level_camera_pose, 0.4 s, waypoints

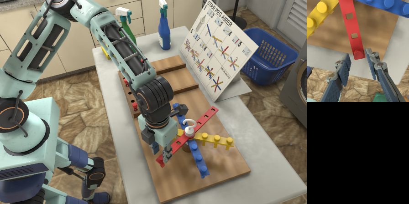R -29 689 372, 0 100 0, 73 0 -69, 36. Base. Camera 843, -6 76 65, 100 8 0
R493672343500600500573500431036 B500500500

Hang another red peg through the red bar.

R486666359499600500587501451036
